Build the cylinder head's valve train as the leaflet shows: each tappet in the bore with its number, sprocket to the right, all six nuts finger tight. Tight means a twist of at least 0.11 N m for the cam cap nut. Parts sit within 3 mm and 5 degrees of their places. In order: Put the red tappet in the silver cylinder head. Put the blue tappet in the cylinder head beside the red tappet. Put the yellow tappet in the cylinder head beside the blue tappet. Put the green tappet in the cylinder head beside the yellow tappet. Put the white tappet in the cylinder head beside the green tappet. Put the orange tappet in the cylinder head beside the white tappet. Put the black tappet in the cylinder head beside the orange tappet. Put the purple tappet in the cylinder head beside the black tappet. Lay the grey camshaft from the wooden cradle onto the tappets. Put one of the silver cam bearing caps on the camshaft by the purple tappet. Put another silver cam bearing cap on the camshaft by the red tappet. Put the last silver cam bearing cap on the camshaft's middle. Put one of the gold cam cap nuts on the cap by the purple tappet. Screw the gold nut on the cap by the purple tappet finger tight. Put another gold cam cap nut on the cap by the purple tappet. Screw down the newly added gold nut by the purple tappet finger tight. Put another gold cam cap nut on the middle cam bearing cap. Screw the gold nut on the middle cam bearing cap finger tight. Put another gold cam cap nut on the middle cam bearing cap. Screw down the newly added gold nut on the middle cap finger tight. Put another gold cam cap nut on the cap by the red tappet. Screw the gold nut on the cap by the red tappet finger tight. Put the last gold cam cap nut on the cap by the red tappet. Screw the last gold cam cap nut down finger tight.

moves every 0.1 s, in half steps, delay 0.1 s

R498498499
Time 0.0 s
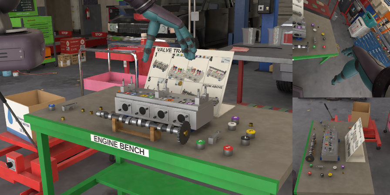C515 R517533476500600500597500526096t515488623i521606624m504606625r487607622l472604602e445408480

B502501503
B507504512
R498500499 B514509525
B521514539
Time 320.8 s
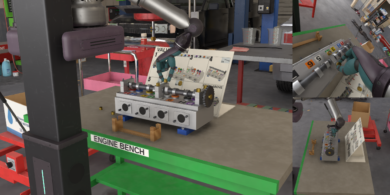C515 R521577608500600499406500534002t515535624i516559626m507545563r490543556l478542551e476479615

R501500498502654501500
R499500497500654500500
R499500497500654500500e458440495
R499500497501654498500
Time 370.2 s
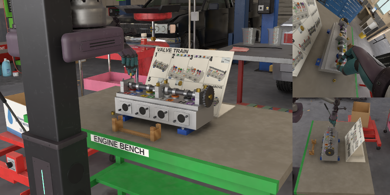C515 R484575634500600500562500422001t516536624i516560625m507545563r490543556l478542551e400497599

R501510498
R499510497
R499508497
R499506497
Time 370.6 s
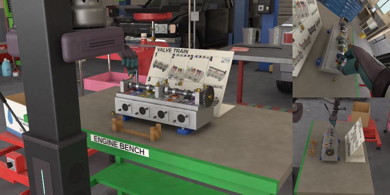C515 R484577634500600500562500422001t516536624i516560625m507545563r490543556l478542551e400497599

R501504498500508500500t503511497i501490497
R501500498500520500500
R501500498500544500500
R501500498502568501500
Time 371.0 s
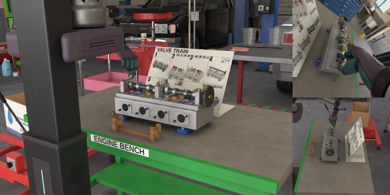C515 R483577634500600500559499419001t516536624i516560625m507545563r490543556l478542551e401498600

R501500498502596501500
R504500497502618501500
R504500497499634502500e614486559
R504500497499644502500
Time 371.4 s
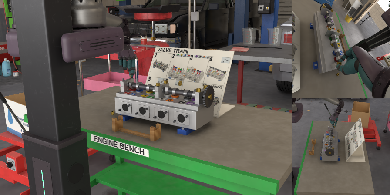C515 R483577634501600500516500401001t516536624i516560625m507545563r490543556l478542551e412496607

R502500496499646502500e615456543
R502498496501648503500
R502500496501648503500
R502500496502648501500
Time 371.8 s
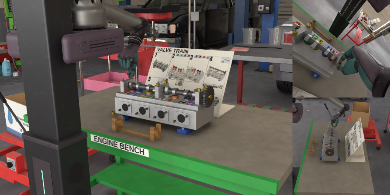C515 R484577635501600500439500420001t516536624i516560625m507545563r490543556l478542551e430490615

R500500496500648500500
R500500496502648501500t501510496
R500500496501648503500e509446495
R500498496502648501500
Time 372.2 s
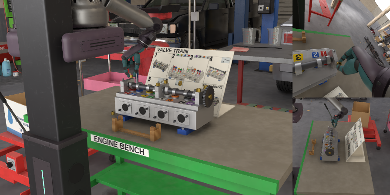C515 R484577634501600500400501492001t516536624i516560625m507545563r490543556l478542551e439482616

R499498497502648501500
R499498497500646500500e465442480
R500498496500646500500
R500498496500646500500e434444467
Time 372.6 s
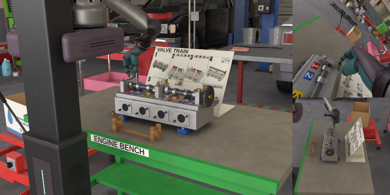C515 R484577634500600500428500569002t516535624i516559625m507545563r490543556l478542551e438472615

R500498496501646498500
R499498497501646498500e409446450
R499498497501646498500
R499498497501646498500
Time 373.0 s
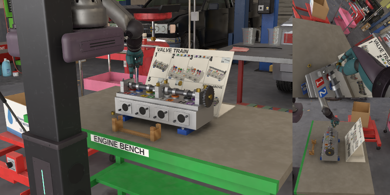C515 R484577634499600500503500600002t516534624i516558625m507545563r490543556l478542551e427463609

R499498497501646498500
R499498497499648497500
R499498497498648499500
R496498498498648499500i500494498e461514483
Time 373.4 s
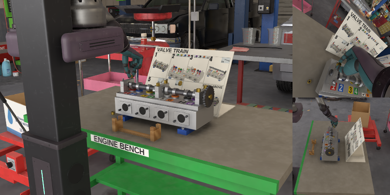C515 R484577634500600501576500565003t516533624i516558625m507545563r490543556l478542551e415456600

R496500498500646500500
R498498499498646499500
R498498499498646499500t502513496
R500498500497644501500
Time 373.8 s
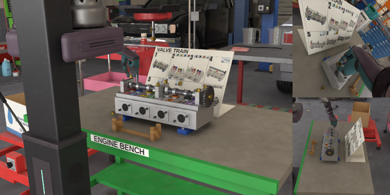C515 R484578634500600501599500486002t515534624i516558625m507545563r490543556l478542551e411459599

R500498500497640501500
R501498498497630501500
R501498498497610501500i502491497
R501498498499584502500
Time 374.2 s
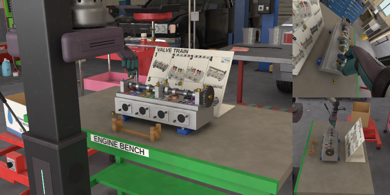C515 R484578634501600501558500419002t515535624i516559625m507545563r490543556l478542551e420467607

R501498498499552502500
hold
hold
R501498498500502500500
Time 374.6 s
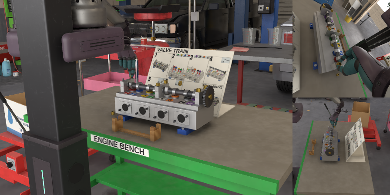C515 R484578634500600500524500403002t515535624i517559625m507545563r490543556l478542551e427469611

hold
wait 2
R501498498500496500500t501506499i500496499
R502498496500490500500t500499500i500499500
R502496496500476500500t500498500i500502500
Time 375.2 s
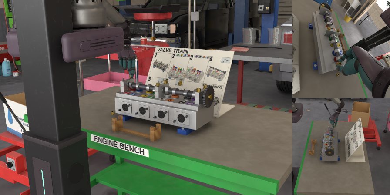C515 R484578634500600499524499403002t515535624i516560625m507545563r490543556l478542551e428470611

R502494496502456501500t500496500i500504500
R501494498502422501500t500494500i499506500m500500502r500499502l500499501
R501494498502392501500m500497504r500496504l501497503
R499496497500368500500m500498507r500499505l501498505
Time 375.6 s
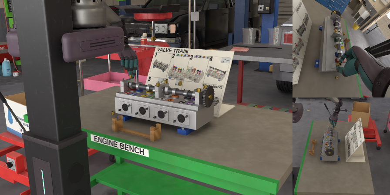C515 R484577634500600500551500414010t515530624i516565625m507544564r490543557l478541551e423467609

R499496497501358498500m499500507r500497505
R500496496501352498500m499501506r500500506l500500503
R500498496501350498500l500501503
R499498497501348498500m500500502l500500503
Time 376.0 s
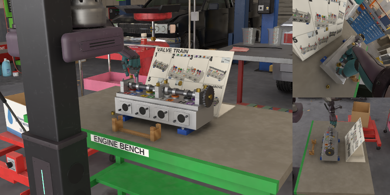C515 R484577634499600500597501476012t515527624i515567626m506543572r490540564l479539556e412460601

R499498497501350498500m500501502r500500502
R497498496501350498500e528488512
R496498496500350500500l501500501e544504528
R496500496502350501500
